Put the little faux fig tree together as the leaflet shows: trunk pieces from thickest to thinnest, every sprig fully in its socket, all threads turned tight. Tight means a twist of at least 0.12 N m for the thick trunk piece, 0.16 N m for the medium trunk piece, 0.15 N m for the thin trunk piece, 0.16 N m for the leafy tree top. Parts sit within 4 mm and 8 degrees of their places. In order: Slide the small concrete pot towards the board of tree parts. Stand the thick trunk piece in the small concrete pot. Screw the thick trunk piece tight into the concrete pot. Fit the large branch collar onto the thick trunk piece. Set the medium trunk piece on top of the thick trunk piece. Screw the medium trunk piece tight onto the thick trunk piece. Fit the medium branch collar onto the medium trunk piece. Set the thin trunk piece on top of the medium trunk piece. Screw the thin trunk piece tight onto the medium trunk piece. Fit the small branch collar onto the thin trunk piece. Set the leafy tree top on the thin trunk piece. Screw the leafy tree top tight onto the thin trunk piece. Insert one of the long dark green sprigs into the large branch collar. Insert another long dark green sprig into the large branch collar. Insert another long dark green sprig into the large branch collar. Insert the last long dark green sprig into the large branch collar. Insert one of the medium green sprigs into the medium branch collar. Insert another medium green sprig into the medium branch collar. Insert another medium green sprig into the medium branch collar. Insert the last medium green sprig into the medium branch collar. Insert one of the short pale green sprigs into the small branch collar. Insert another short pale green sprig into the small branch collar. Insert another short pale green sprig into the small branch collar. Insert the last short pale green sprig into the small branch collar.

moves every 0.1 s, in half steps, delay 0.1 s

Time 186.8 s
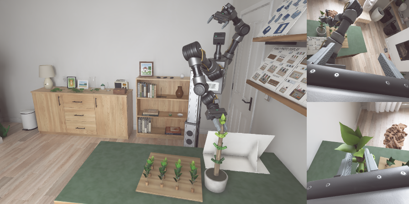C517 R601613493524562425405499469030e562510557 L620465640440559446421465550110e702465708

R505500502499396498500
R508500504500388500500
R506500504500384500500
R503502507500388500500
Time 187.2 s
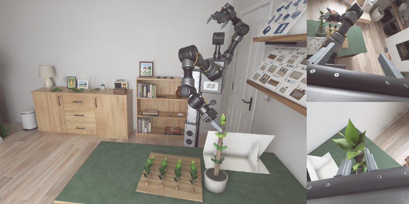C517 R602613493567561458447500415030e559516556 L619465641440559446421465550110e702465708

R499502509500392500500
R498502507501402502500
R500502504501410502500
R501500504500418500500
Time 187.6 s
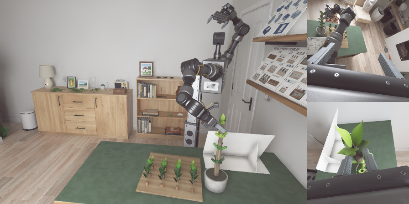C517 R601613495577562515520500402030e562537546 L619465640440559446421465550110e702465708

R503498503500430500500
R503496503500450500500
R503498503
R501498504500494500500
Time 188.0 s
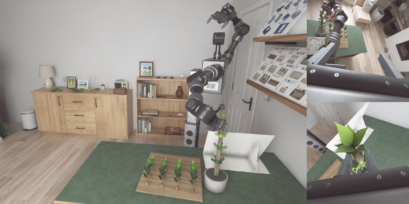C517 R601613495561562549563500423030e572553538 L619465640440559446421465550110e701465708

hold
hold
hold
R503500497500502500469
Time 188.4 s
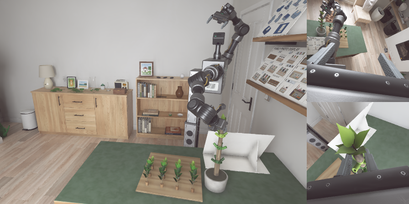C517 R601613496560562551565499424030e573553537 L619465641440559446421465550110e702465708

R503502497500520500500
R503502497500542500500e460464530
R499498498500558500500
R499498498500568500500
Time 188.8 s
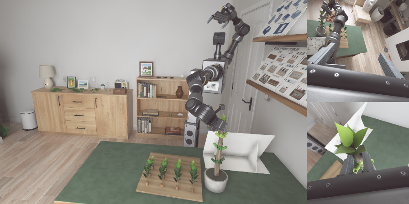C517 R602613495566562543555500416021e569550540 L620465640440559446421465550110e702465708

R500498496502576499500
R502496493502586499500
R502496495500594500500e481388547
R500496494500600500500
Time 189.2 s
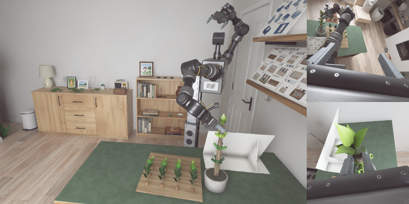C517 R602613494579562504505500400021e562532547 L619465640440559446421465550110e701465708

R499498496499602498500
R496498495499602498500
R496498495501598497500
R497498497502590499500
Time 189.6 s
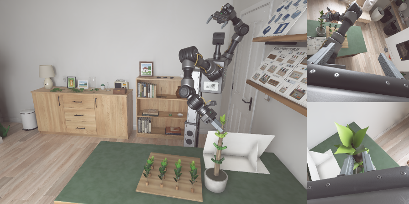C517 R601613493561562451438499422021e559515557 L619465641440559446421465550110e701465708

R497496499500580500500
R498498501499572498500
R498498501499564498500
R500498500500550500510
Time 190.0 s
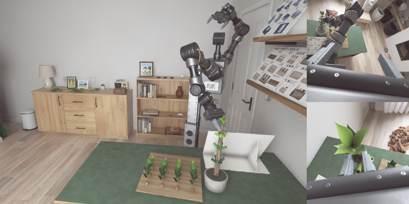C517 R601613492524562425405499469021e562511557 L619465640440559446421465550110e701465708

R503498501500508500500
R504498500499464498500
R504498500501434497500
R501498502499420498500
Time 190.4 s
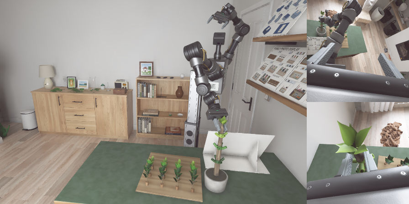C517 R601613492517562423402499478031e564510556 L620465640440559446421465550110e701465708

R503498501499406498500
R505500502500394500500
R505500502500388500500
R504502505500384500500
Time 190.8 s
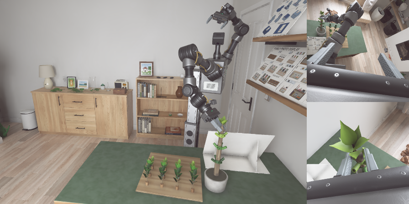C517 R601613493559561448434500425031e559514558 L619465641440559446421465550110e701465708

R502502506500388500500
R498502507500394500500
R498502507500402500500
R498502507501410502500
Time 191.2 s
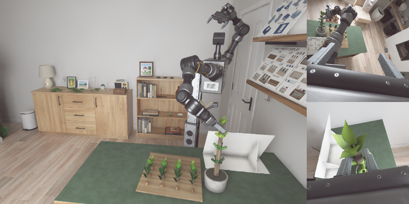C517 R602613494579561505506500400031e561533548 L619465640440559446421465550110e702465708

R501500504499422503500
R503498503501434502469e562552455
R505498502500472500500
R504500500500518500500
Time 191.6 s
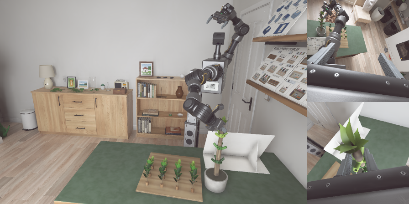C517 R601613495564562546558500419031e570551539 L619465640440559446421465550110e701465708

R498500501500550500500
R497498499500564500500
R500498496502574499500
R502498493502584499500
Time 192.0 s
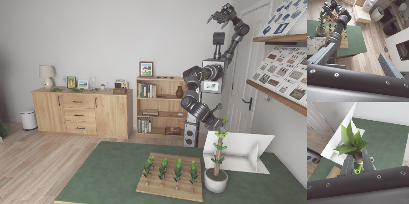C517 R602613495573562528536499407020e564544543 L619465641440559446421465550110e702465708

R502498495502594499500e478388551
R500498496500600500500
R498498494500602500500
R498498494502602499500
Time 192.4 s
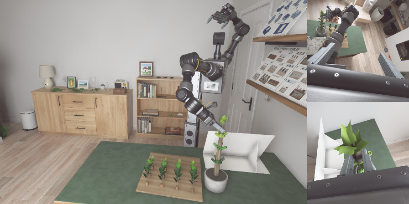C517 R602613494576562479474499404020e560523553 L619465641440559446421465550110e702465708

R497498497502598499500
R497498499500592500500
R497498499500582500500
R498498501501572497500
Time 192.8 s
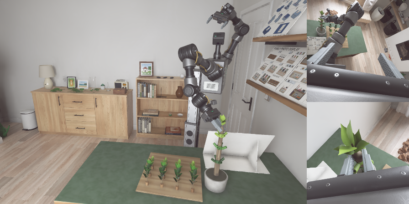C517 R601613493544562435417499443020e559512559 L619465640440559446421465550110e701465708

R498498501501564497500
R501498502502556499510
R503498501500518500500
R505498502499472498500
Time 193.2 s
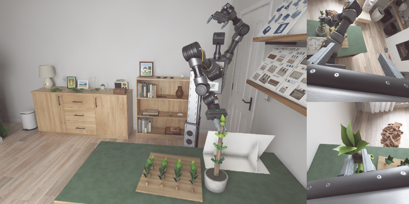C517 R600613492510562422401499487020e566510554 L619465640440559446421465550110e701465708

R505498502501438497500
R501498502499422498500
R501500502500408500500
R504500500500396500500
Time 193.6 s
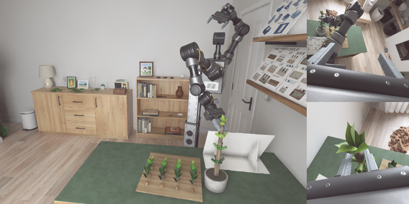C517 R601613493535562429410500456030e560512558 L619465641440559446421465550110e702465708

R507500502500388500500
R506502504500386500500
R503502507500388500500
R499502509500392500500
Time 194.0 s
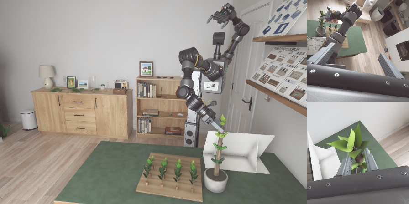C517 R602613493574561472465499406030e560520554 L619465640440559446421465550110e702465708

R498502507500398500500
R500502504501410502500
R501502504501420502500
R503498503501430502500
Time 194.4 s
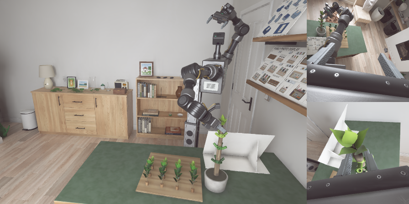C517 R601613495574562527535499406030e564544544 L619465640440559446421465550110e702465708

R505496502500450500500
hold
hold
hold
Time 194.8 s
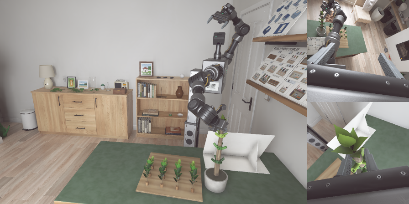C517 R602613495560562551565500424030e573553537 L620465640440559446421465550110e702465708

hold
R500500500
R502500499500500500469
R502500499500512500500
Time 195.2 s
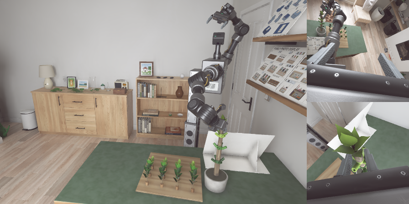C517 R601613495560562551565500424030e573553537 L619465641440559446421465550110e702465708

R502500499500534500500
R498498501500552500500e447450535
R499498498500562500500
R500496496500572500500
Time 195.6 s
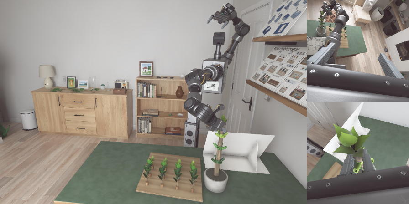C517 R602613495568562538549500413020e567548541 L619465640440559446421465550110e702465708

R502496495502582499500
R502496495501592497500e480388548
R500496496499598498500
R498496494499602498500
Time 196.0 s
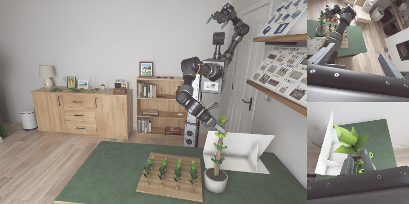C517 R602613494578562496495500400020e562529549 L619465640440559446421465550110e701465708

R498496494499604498500
R498496494500600500500
R497496497499594498500
R497496499499584498500
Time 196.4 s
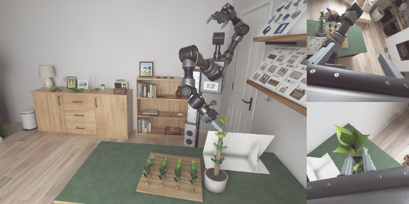C517 R601614493556562445430499429020e560514557 L619465641440559446421465550110e701465708

R497496499499574498500
R498496501501566497500
R500498500502558499510
R503496501500526500500
